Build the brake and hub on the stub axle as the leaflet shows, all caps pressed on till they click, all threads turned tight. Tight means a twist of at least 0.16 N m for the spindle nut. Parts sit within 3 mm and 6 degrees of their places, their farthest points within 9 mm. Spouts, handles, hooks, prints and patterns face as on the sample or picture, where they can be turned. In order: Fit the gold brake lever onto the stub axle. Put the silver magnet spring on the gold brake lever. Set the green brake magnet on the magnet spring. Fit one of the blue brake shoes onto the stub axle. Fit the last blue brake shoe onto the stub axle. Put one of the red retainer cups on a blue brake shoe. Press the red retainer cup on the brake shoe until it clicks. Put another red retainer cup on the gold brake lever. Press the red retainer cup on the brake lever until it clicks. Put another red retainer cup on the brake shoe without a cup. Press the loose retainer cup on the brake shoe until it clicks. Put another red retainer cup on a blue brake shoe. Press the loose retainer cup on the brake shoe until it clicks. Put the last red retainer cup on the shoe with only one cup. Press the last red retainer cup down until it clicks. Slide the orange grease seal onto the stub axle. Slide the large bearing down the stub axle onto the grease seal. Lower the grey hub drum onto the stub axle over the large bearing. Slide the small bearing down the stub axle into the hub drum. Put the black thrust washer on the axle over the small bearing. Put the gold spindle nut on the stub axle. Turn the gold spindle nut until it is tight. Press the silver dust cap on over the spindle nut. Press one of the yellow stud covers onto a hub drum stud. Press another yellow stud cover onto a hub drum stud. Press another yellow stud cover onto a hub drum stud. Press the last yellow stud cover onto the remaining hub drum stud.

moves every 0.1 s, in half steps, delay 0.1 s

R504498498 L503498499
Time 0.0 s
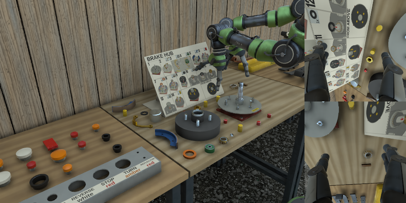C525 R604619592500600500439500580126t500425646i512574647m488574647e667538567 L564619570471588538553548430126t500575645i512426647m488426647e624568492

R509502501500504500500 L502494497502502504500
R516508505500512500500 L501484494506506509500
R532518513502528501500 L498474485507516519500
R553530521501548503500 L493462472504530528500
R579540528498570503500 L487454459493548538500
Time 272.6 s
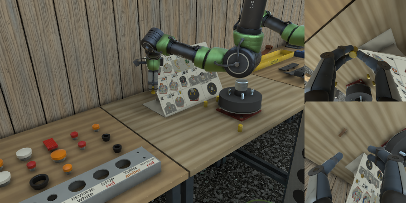C525 R618603610500600500499500400059t500461645i512538646m488537646e670566525 L500611530494600500505500600005t500510642i512488646m488488646e572565466

L637428483496556502500
L641432488496556502500
L644438495495558504500
L646442503495560504500
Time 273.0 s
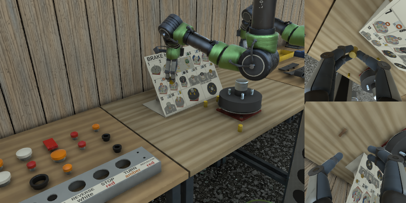C525 R618603610500600500499500400059t500461645i512538646m488537646e669566525 L521600528492600500533503594005t500510642i512488646m488488646e583566459

L648450511493560503500
L649456517493560503500
L650466524493562503500
L650474531493562503500
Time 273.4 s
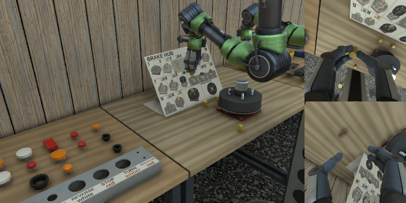C525 R619603610500600500499500400059t500461645i512538646m488537646e669566525 L543592530489599499561507579005t500510642i512488646m488488646e587565452

L649482540493562503500
L648490549493562503500
L646502557492560502500
L643514562491560504500
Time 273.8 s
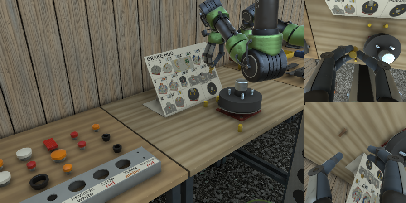C525 R618603610500600500499500400059t500461645i512538646m488537646e669566525 L568590537486599499585513551005t500510642i512488646m488488646e581565451

L640528567492558502500
L635540571492556502500
L628558571492552502500
L617574570493546503500
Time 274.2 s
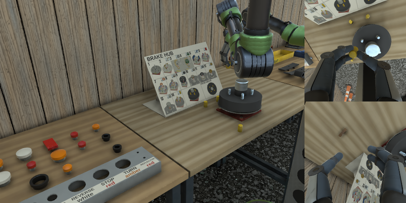C525 R618603610500600500499500400059t500461645i512538646m488537646e669566525 L588595548483599499596517524005t500510642i512488646m488488646e578566463

L595596559494538501500
L572610547496530500500
L545606530
L524588515
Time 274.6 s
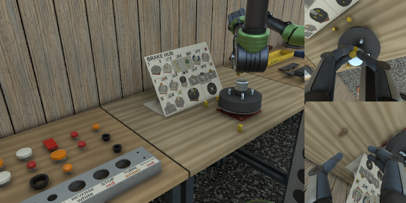C525 R619603610500600500499500400059t500461645i512538646m488537646e669566525 L601610557482598499598519506005t500510642i512488646m488488646e580565472

L510556504
hold
hold
hold
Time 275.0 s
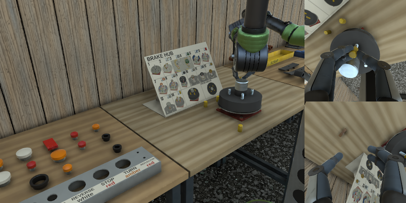C525 R619603610500600500499500400059t500461645i512538646m488537646e669566525 L602617558482598499598518504005t500510642i512488646m488488646e580565472

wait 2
L500502496502500501500
L499508494503500502500
L499516494
L500524496
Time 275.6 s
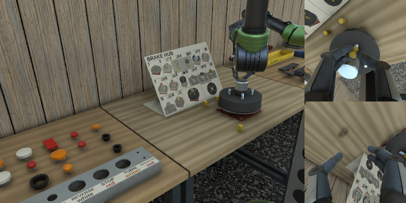C525 R619604610500600500499500400059t500461645i512538646m488537646e669566525 L602618557482598500598518504005t500510642i512488646m488488646e580565472

L499528497
L501528498
L501528498500502500500
L501530498
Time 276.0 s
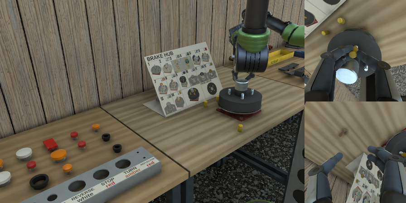C525 R619603610500600500499500400059t500461645i512538646m488537646e669566525 L602622557481598500598519504005t500510642i512488646m488488646e580565471

L501538498
L499546497
L499538497
hold
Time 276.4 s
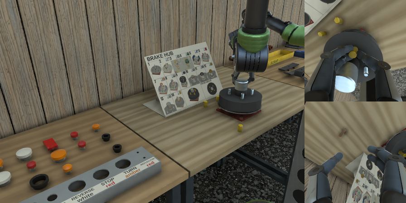C525 R619603610500600500499500400059t500461645i512538646m488537646e669566525 L602626557481598501598519504004t500509642i512487646m488488646e580565471

R500500500
hold
hold
hold
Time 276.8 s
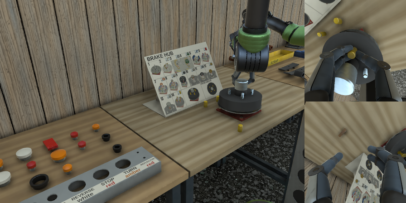C525 R619603609500600500499500400059t500461645i512538646m488537646e669565525 L602627557481598501598519504004t500507640i512486646m488487646e580565472

L496516495
L496506495
L496496495
L496488495
L498488496
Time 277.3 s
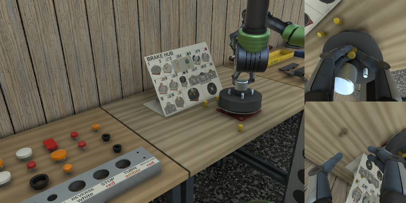C525 R619603610500600500499500400059t500461645i512538646m488537646e669566525 L602627557481598501598519504004t500507640i512486646m488487646e580565471

hold
hold
hold
hold
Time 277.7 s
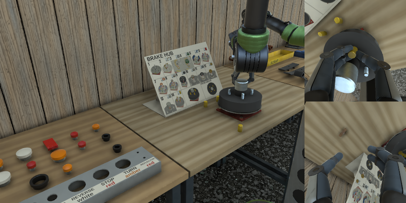C525 R619603610500600500499500400059t500461645i512538646m488537646e669566525 L602626557481598500598519504004t500508641i512486647m488488646e580565471

hold
hold
Lt500476486m500524487
Lt500484492i500520491m500517492
